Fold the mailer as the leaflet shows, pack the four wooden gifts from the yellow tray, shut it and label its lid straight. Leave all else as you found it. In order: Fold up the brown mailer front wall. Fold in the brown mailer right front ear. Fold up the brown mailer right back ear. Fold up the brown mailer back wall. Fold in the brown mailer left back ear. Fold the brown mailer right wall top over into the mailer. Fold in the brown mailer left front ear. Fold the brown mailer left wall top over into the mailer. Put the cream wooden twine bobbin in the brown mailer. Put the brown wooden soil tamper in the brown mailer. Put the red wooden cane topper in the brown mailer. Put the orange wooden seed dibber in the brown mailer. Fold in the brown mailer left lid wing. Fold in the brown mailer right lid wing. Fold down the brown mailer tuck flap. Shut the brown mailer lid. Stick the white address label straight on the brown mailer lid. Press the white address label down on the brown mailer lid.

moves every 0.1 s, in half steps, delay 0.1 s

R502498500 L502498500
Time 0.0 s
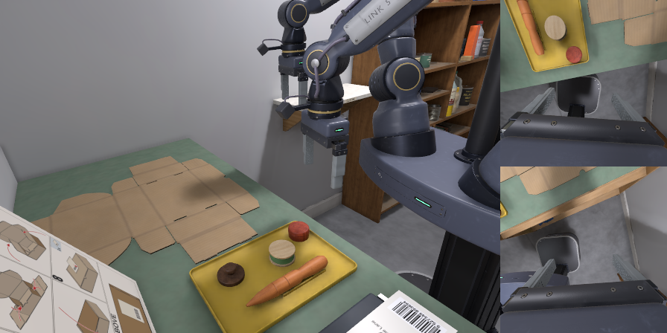C525 R529555467500600500470500595110e597462485 L535576392500600500470500595110e585469357

B500497501
B502490505
B504479510
L500500502 B506468515
B507458519
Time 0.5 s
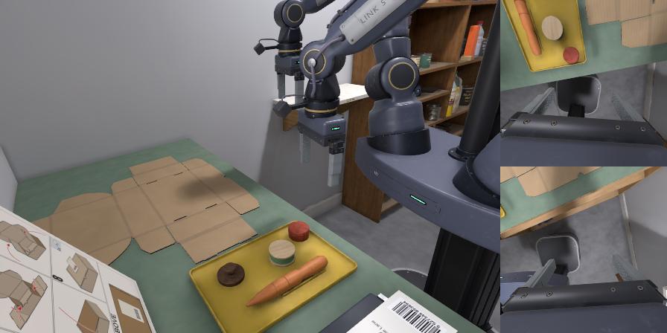C525 R524555471500600500468500595110e591462491 L532576396500600500468500595110e583469363

B509450523
B511442527
B512437529
B513433531
B513432532
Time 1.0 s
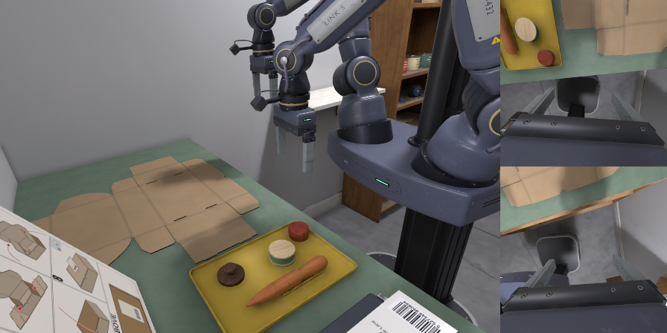C525 R502555489500600500458500591110e569462513 L517576416500600500458500591110e573469385

B514429533
B513433531
B512436529
B512439528
B510446525
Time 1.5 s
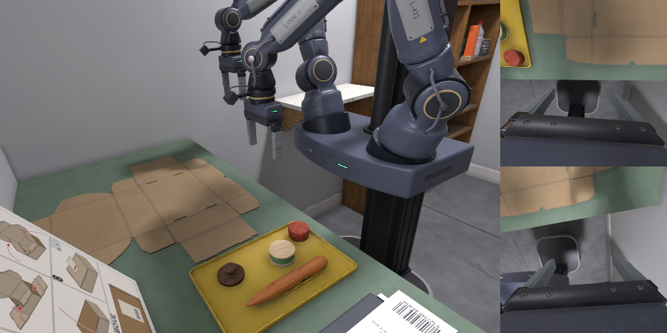C525 R479555504500600500449500586110e541462537 L502576432500600500449500586110e559469410

B508456521
B506465517
B505474512
B503484507
hold
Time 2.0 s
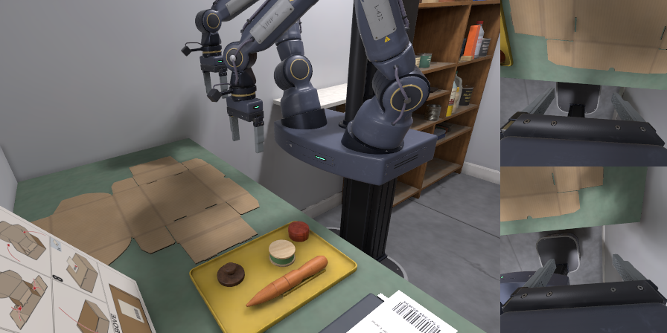C525 R466555511500600500444500583110e526462547 L493576441500600500444500583110e551469421

hold
hold
R502500500
hold
hold
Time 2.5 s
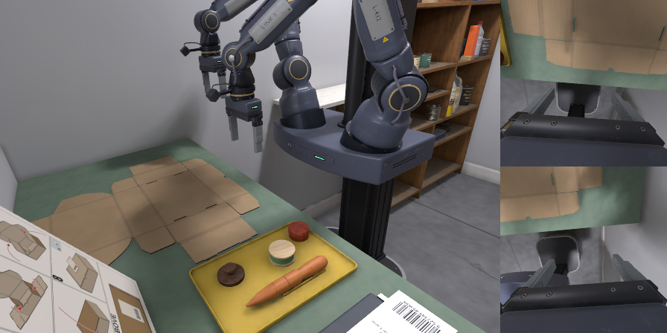C525 R466555511500600500444500583110e526462547 L493576441500600500444500583110e551469421

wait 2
R502506500e500508500 L502506500e500508500
R502520500e500522500 L502520500e500522500
R502536500e498536500 L502538500e498538500
R502548498e496542499 L502548498e496544499
R502552498e494542497 L502552498e494546501
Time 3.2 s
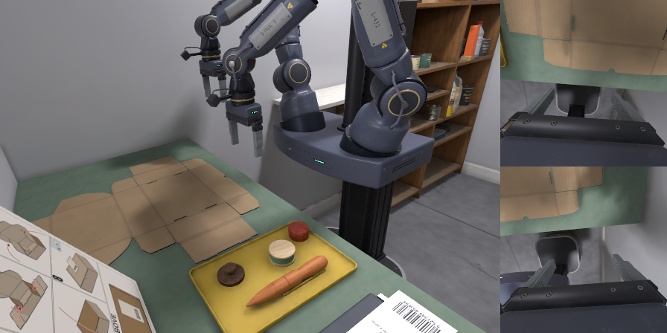C525 R466562511500600500444500583110e525468547 L493584441500600500444500583110e550475421

R504548501e498542498 L504548499e498544502
R504540501e500542500 L504540501e500542500
R504538501e500544502 L502538500e500542500
R502530500e504542503 L502530500e504540499
R500516500e506532501 L502516500e508528499
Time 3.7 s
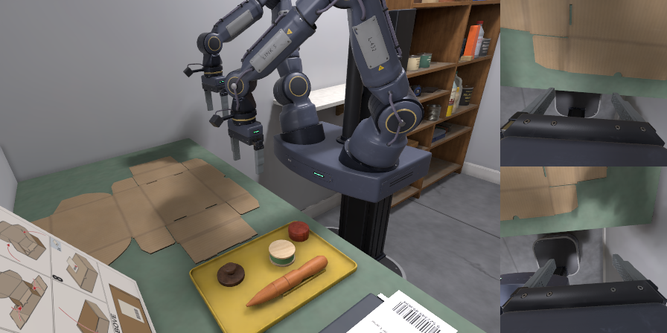C525 R466573511500600500444500583110e525479547 L493594440500600500444500583110e550486421

hold
hold
hold
hold
R510504491500496502489 L482494489
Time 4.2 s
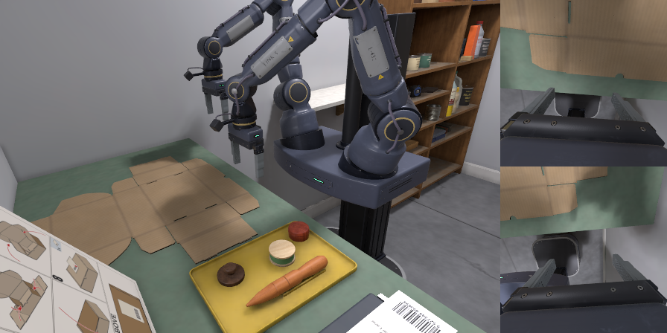C525 R466574511500600500444500583110e526481547 L493595441500600500444500583110e551488421

R517508481497492506470 L459488475
R525512470497488508500 L435480461
R530516464496484510460 L418476454
R533518459496482512469 L407472450
R533518459494482511463 L409472449
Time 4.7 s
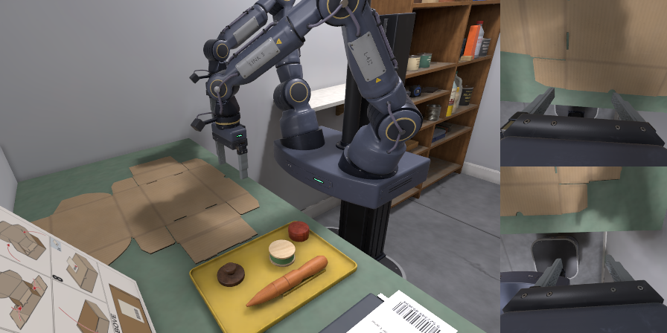C525 R471578504495600498436498577069e528481549 L478591433501600500444500583110e542494419

R535518457494482511500 L405470446
R535518459494482511471 L407474448
R533518459494482509500 L411480451
R535520457494482509475 L416490454
R533526459494482509500 L446516469
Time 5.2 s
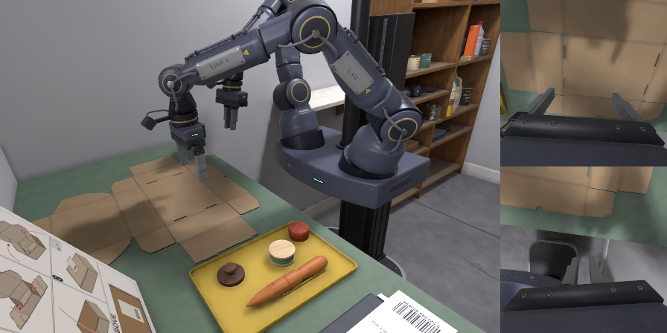C525 R479583493486599491425495566012e528482549 L453585419501600500444500583110e527508417

R530532464494486509500 L480536489
R520540477497492506500 L498528498
R508544491 L502510500
R502530498500498500500
hold
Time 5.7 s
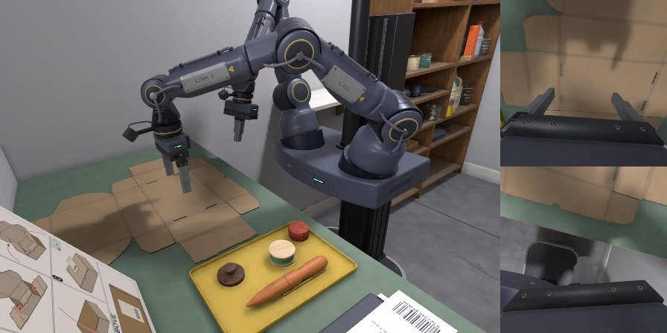C525 R483593487482598488420492560000e519481545 L448590417501600500444500583110e524512417

hold
L502498500
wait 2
R502498500
R504496501 L504498501
hold
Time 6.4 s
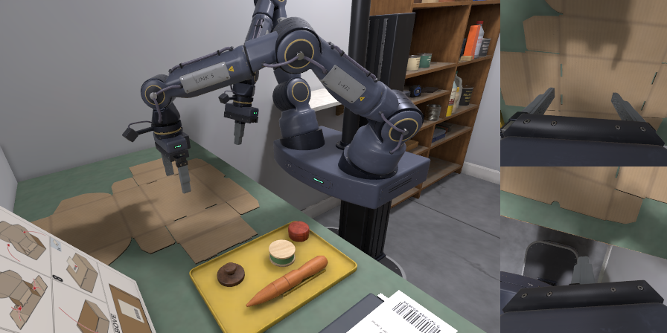C525 R484593487482598488420493559000e519481545 L448590417500600500444500583110e524512417

hold
R502500500
hold
R502508500 L500510498
R502520500 L497532495496500497500
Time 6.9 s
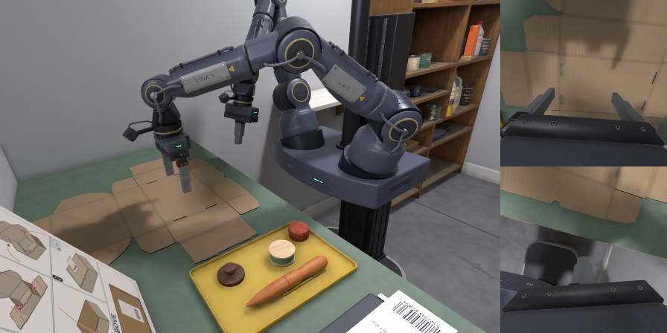C525 R484594487482598488420492559000e519481545 L448592417500600500444501583110e524512417

R502532500 L493550493494500497500
R502540500 L491554494494500497500
R502540500 L495542495494498497500
R502536500 L499530496
R504526501 L502516498
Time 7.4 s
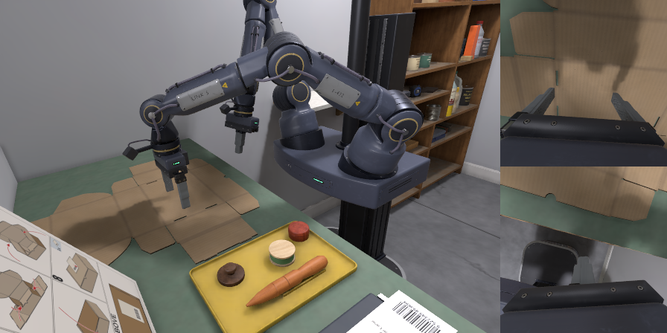C525 R483603487482598488420493559000e508483539 L446603415503600495444506582110e519519419

L504514499
L502512500
L502512500
L502510500
hold
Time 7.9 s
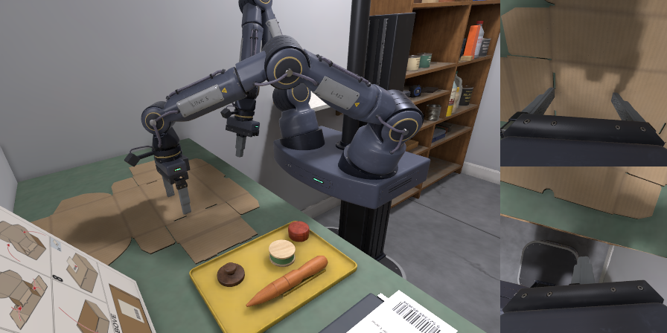C525 R484605487482598488420492559000e506483538 L446606415503600495444505582110e518521419

hold
L502506500
L502510500
hold
hold
R498508500 L513512506
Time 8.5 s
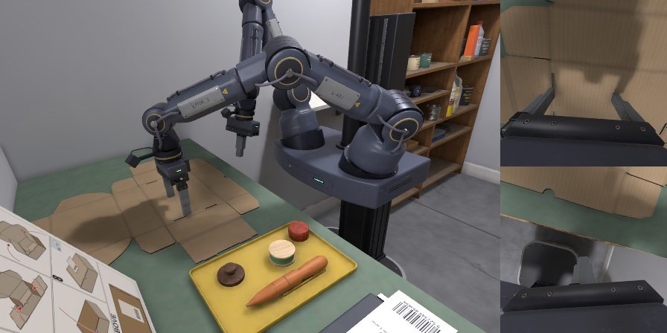C525 R484605487482598488420492559000e506483538 L446606415502600496444504583110e519521418

R498516500 L524514514
R498518500 L537516524
R500518500 L546516530
R500518500 L552514531
R500516500 L554514531
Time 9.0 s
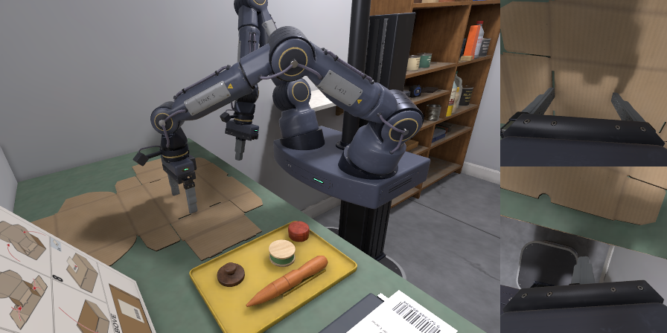C525 R483609487482598488420493559000e500485533 L451606419500600497442503582110e523513419

R500510500 L552514531
L552514531
L550514528
L545514523
L532514515
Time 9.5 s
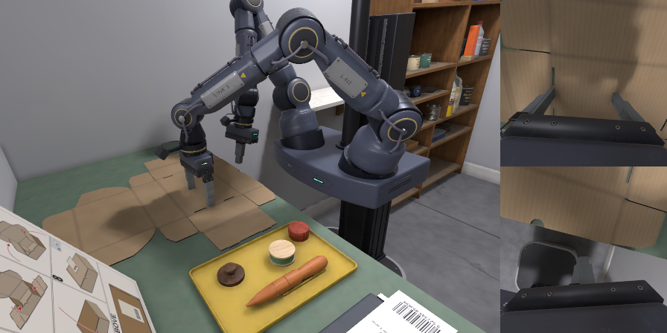C525 R483611487482598488420493559000e498485532 L462607427500600497442502582110e528506420

R502498500
hold
hold
R487498496500498502500 L510520504501502496500
R473498492 L510526504504502501500
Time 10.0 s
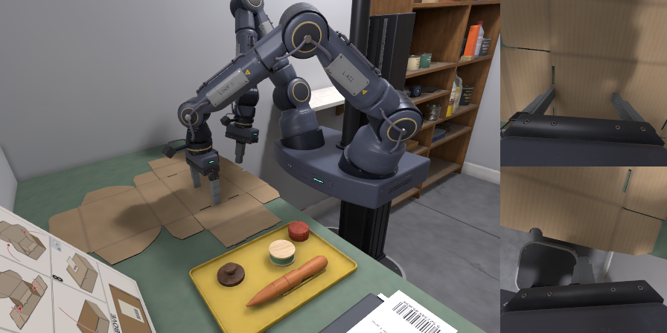C525 R483611487482598488420492559000e498485532 L463607427500600498442502582110e529506420

R473500490500498500500 L510526504502502498500
R484500489
R491496492 L510526504502500498500
R495492495
R496486497
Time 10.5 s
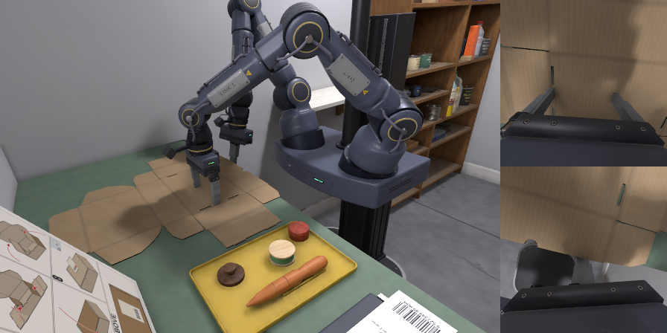C525 R478611485482598487419492558000e496486532 L463607428499600499443500582110e529505420

R496480497
R494474497
R493472495
R491468492
R489466490
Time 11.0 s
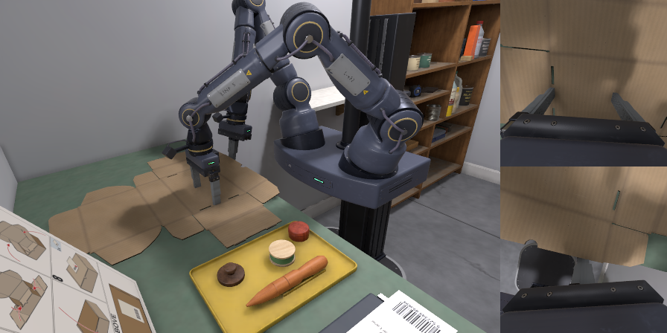C525 R477606485482598488419493558000e501484536 L463607428499600499442500582110e529506420

R486462488
R482460485
R475460482503500496500
R469460477506502491500
R462462472508512485500
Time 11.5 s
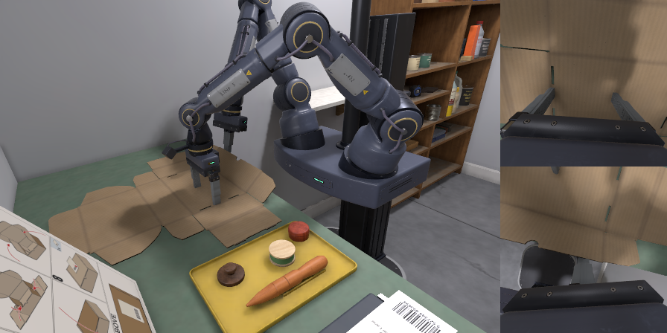C525 R473597482485598489419494558000e504484538 L463607428499600499442500582110e529506420

R457470467509522483500
R458484469508524485500
R465496476506522489500
R471500479506520491500
R471502481505518493500
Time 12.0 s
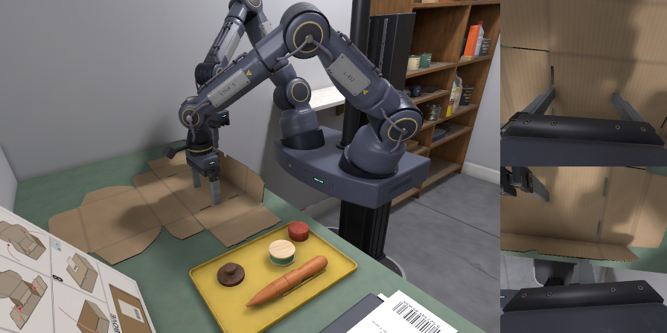C525 R463591475497600498430499571000e494487531 L463607428499600499442500582110e529506420

R465512476503522494500
R460522471500526498500
R462530472
R469534477500506502500
R477534482
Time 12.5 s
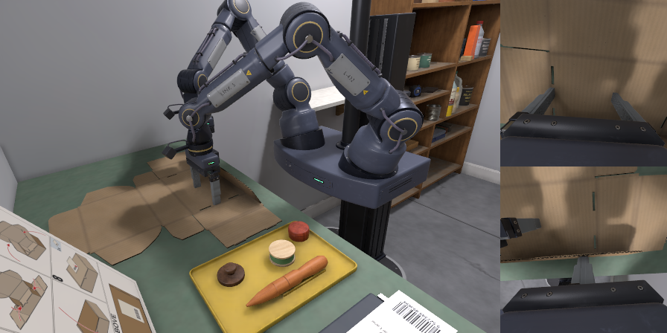C525 R455596469501600500442500582000e485492524 L463607428499600499442500582110e529505420

R484530487
R489532492
R491536492
R495536495
R496538497
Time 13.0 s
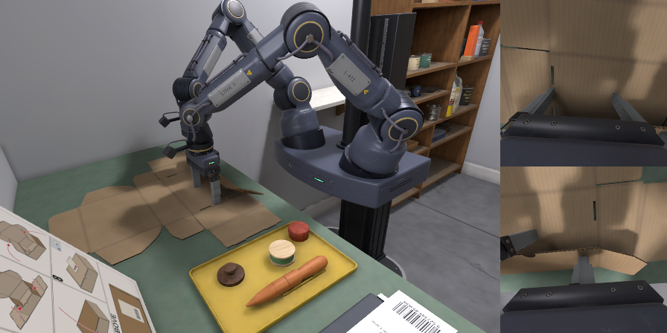C525 R452600467500600500443500582000e482494521 L463607428498600499442500582110e529506420

hold
hold
hold
hold
hold
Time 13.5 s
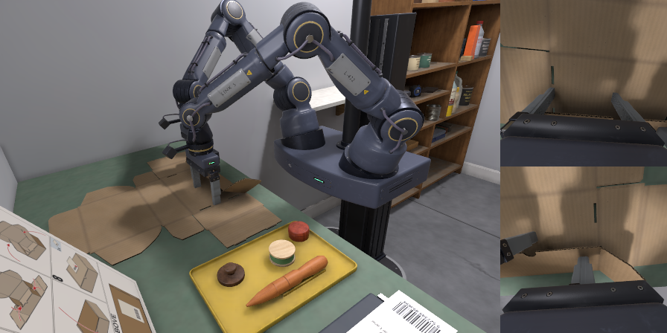C525 R451602467499600499442500582000e481495521 L463607428499600499442500582110e529506420

hold
hold
R511494510
R517472519 L510528504
R526454537500492498500
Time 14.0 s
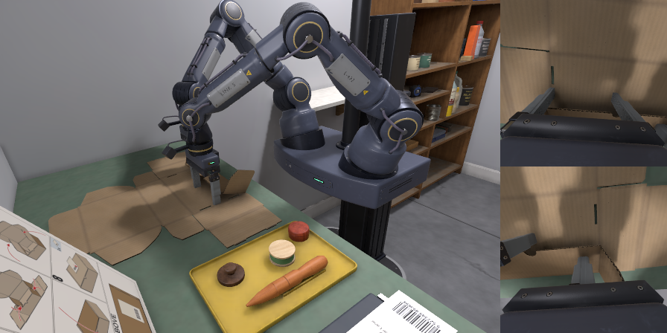C525 R452601467499600500442500582000e483494522 L463607428499600499442500582110e529506420

R535446548500482500500
R536460554499476504500
R533480558496474510500
R531502560492478513500
R529516559490486515500 L510528504
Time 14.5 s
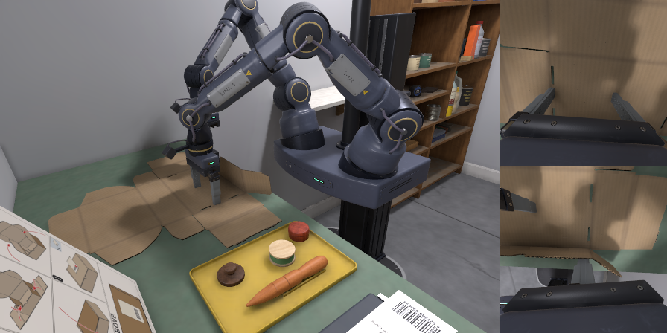C525 R460592480495600497429499571000e498486535 L463607428499600499442500582110e529506420

R525530547492504511500
R521538532493520507500
R519542523493528503500
R513540522493528503500
R484526524496520501500
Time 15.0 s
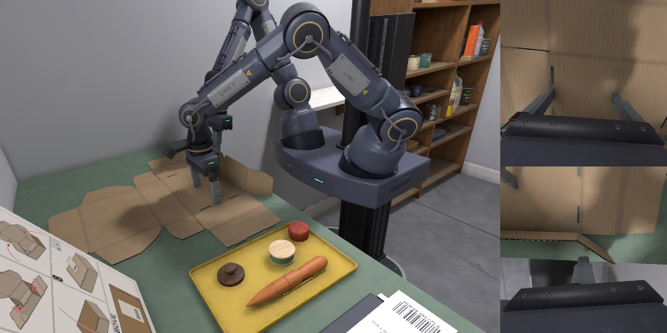C525 R465601490487599491437499578000e502485538 L463607428499600499442500582110e529506420

R453512525
R435500514
R430500497e462518500
R433498477500500502500e455522493
R439500466
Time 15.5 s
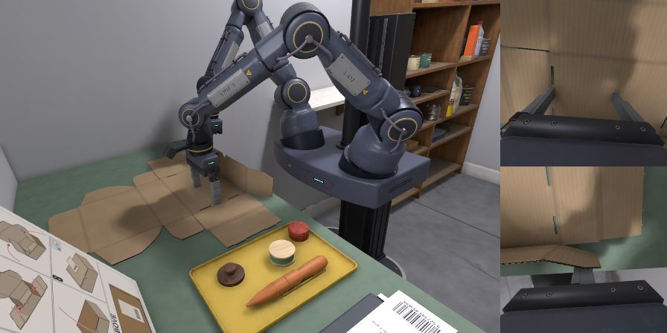C525 R452603493486599490442500582000e494489538 L463607428499600499442500582110e529505420

R453498450
R468498438
R485498429
R504498428
R523500431
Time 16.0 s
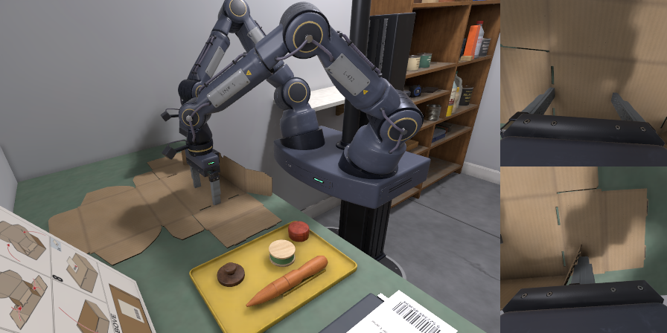C525 R442603478486599490443500582000e485493529 L463607428499600499442500582110e529505420

R536500439
R552498452
R564498466
R569492485
R563478496
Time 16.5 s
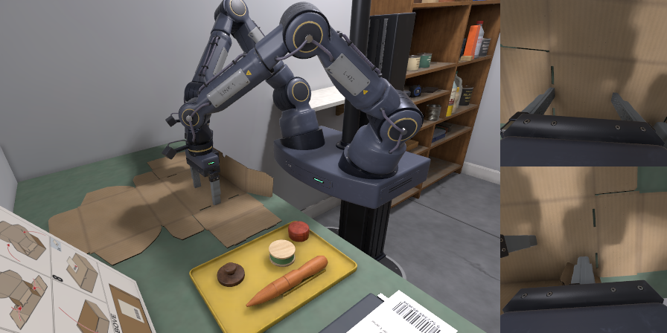C525 R454603466486598490443500582000e487490523 L463607428499600499442500582110e529505420

R538444500
R512414500
R479408503500500498500
R448426508503500496500
R421462513503500494500
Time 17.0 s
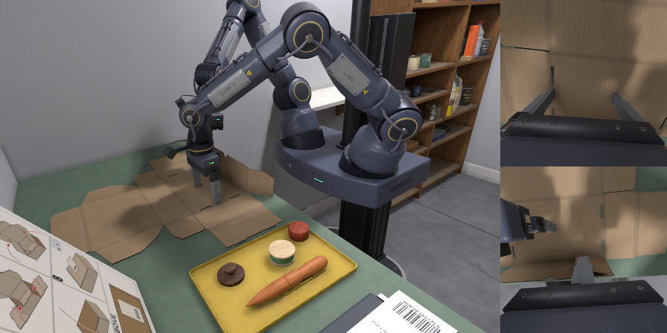C525 R457586466486598490443500582000e496486530 L464607428499600499443500582110e529505420

R404494519505500493500 L506528501
R393510523505500493500
R393512523505500495500
R395512523505500495500
R393516521505500495500
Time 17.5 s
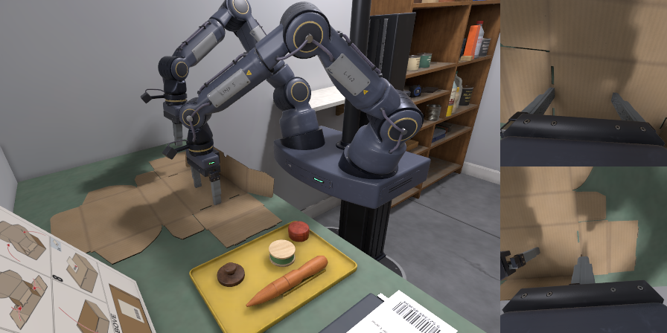C525 R432585471492600494442500582000e483494526 L464607428499600499443500582110e529505420

R396528514505500497500
R404542505503500496500e432568473
R418560491502500498500e434572469
R432572483
R451566480
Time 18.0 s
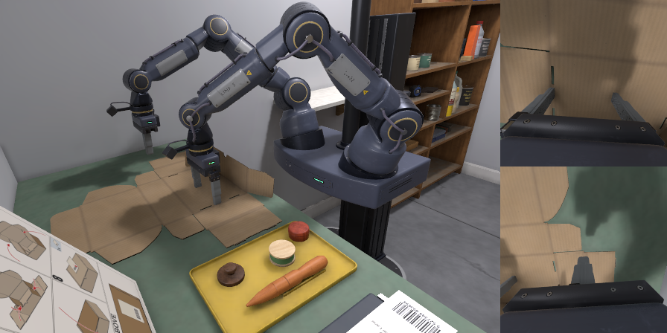C525 R407596473497600497442500582000e466511518 L464607428500600499443500582110e529505420

R468548485
R484526489
hold
hold
hold
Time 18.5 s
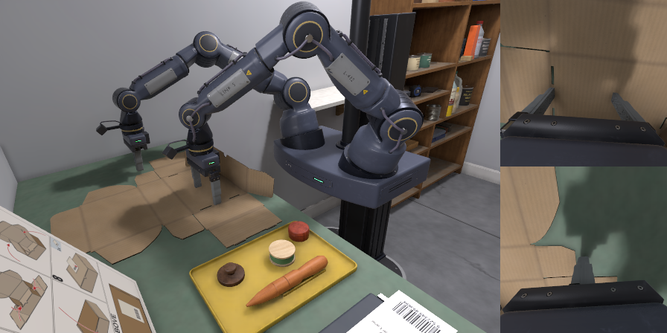C525 R401605470496600497442500582000e462517515 L464607428500600499443500582110e529505420

R506508501
R512514502500502500500
R512514500
R509506493
R508504489
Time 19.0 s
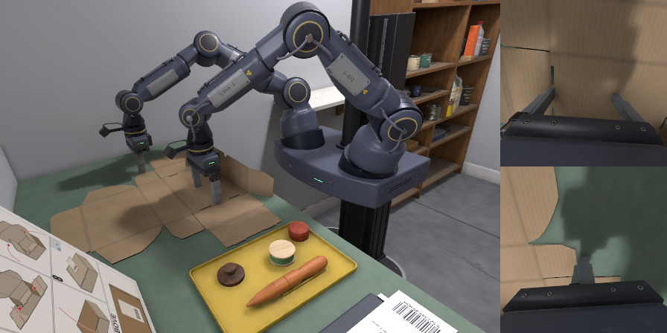C525 R403607470496600497443500582000e462517515 L464607428500600499443500582110e529505420

R508500487
R508500489
R510498487
R510494487
R510490487
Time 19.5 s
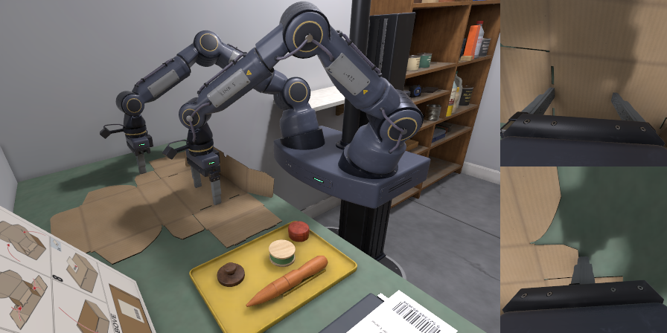C525 R403607469495600498444499583000e463516514 L464607428500600499443500582110e529505419

R510482485
R513474484
R516466478
R518460475496498499500
R524458467494498501500
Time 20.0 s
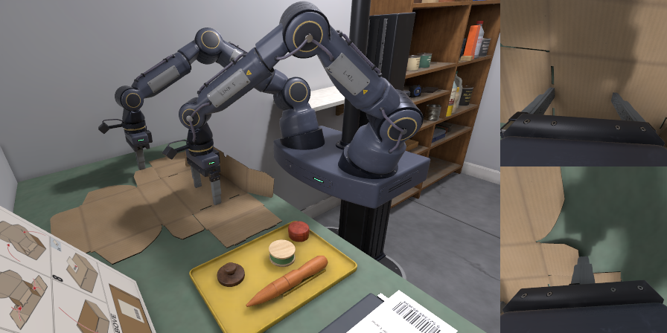C525 R404600468494600499444498582000e465513514 L464607428499600499443500582110e529505419

R529458460491500503500
R539464448491500505500
R544474438491498505500
R552490429491496507500
R547504435492498509500
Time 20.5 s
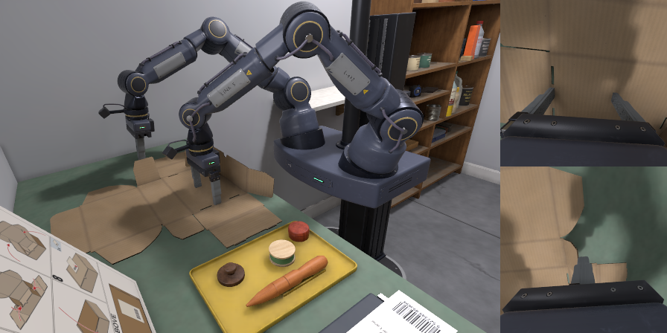C525 R413591456489599493443500582000e471506512 L464607428500600499443500582110e529505420

R542512442492500511500
R537524449490500511500
R528534462490500511500
R523538471492500509500e500504490
R515538480495500507500
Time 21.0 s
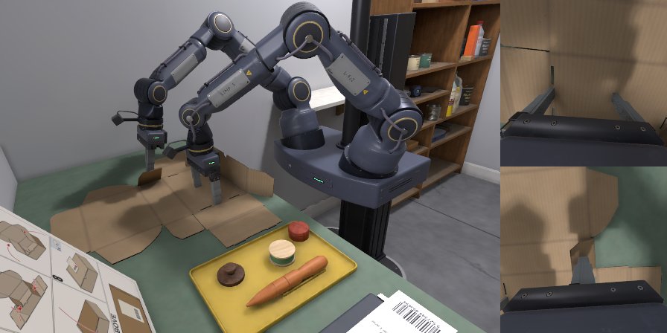C525 R420597444480597486443500582000e473504508 L464607428500600499443500582110e529505420

R510536487
R505526493498500502500
R503516496
R502508498
hold
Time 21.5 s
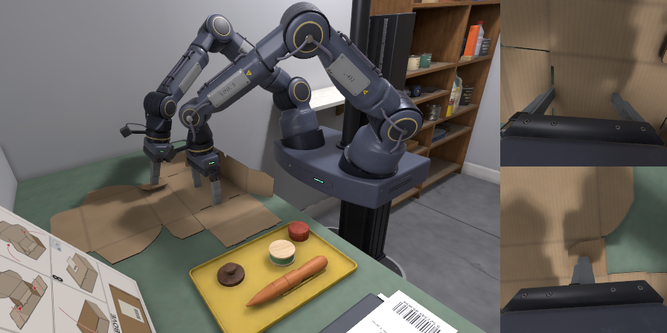C525 R422604442477596484443500582000e472506506 L464607428500600499443500582110e529505420

R502500500
hold
R502496502 L506526499
R507480505 L511510494
R515460508500500500514 L515492482502500500492
R528440513502500500509 L520472455502500502500
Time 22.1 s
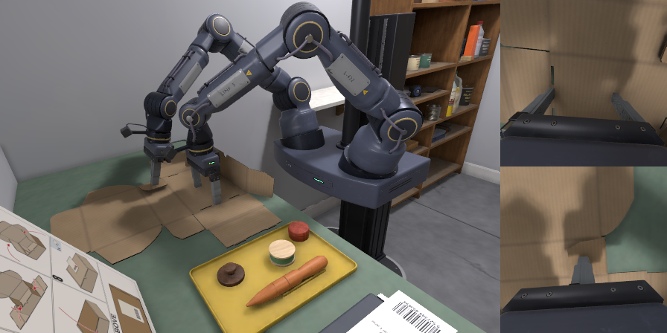C525 R422602443478596484443501582000e474503508 L464607427500600500443500582110e530505419

R538436516502500500527 L513452431501500506480
R544458513 L508452416500500510500
R545486507500500500540 L503464409502500511485
R546502505500500500532 L493478406503500509500
R544504505500500498537 L481492406501500508500
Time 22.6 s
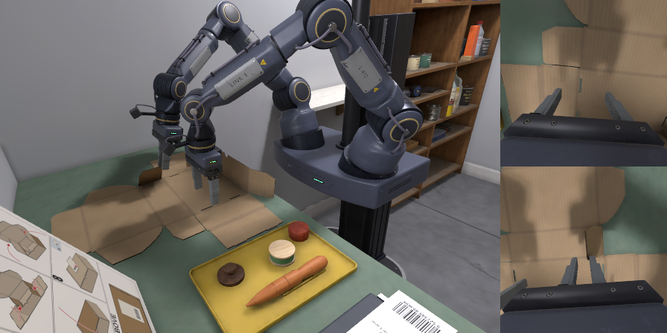C525 R432592445477596485443500582037e482495512 L466597408494600501443495582081e539501408

R546504505 L467514418
R544502505500500498528 L456534432
R546502505 L459538451500500502500
R546506505500500500520 L469530467
R539520506 L484514483
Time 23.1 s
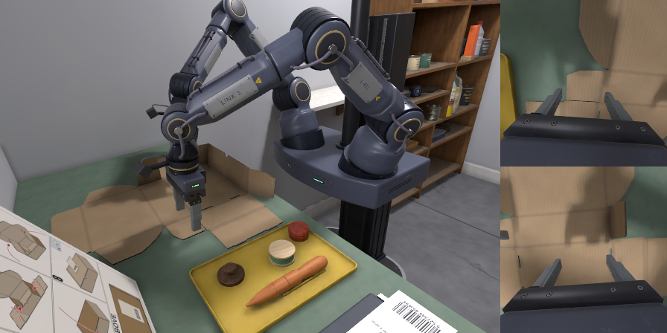C525 R444593446478596485443500582093e486492513 L457603390491600502443493582081e532512401

R534538505
R520548503502500498500
R508546499
R502534500
R502524500
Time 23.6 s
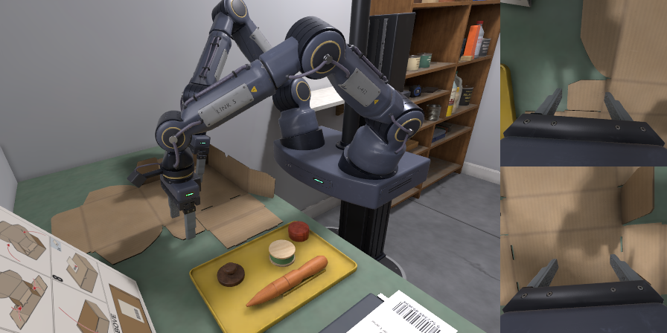C525 R449604447479597486443500582100e484494509 L455604388490600502443493582081e531513401

R502516502
R502516500
R502514500
R502516500
hold
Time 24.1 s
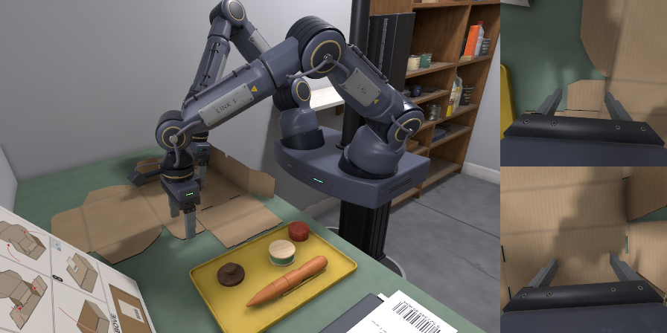C525 R449606447478597485443500582100e484494507 L455604389490599501443493582081e531513401

hold
hold
hold
R502522502 L500506500
R502526502500502500500 L498514502500502500500
R502528502 L495514503
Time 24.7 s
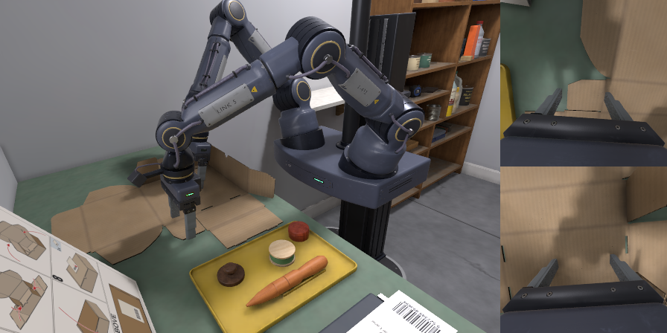C525 R449606447478596485443500582100e484494507 L455605389490600502443493582081e530514401

L493508507
L492502511
L494502513
L494500511
L494500509502500500497
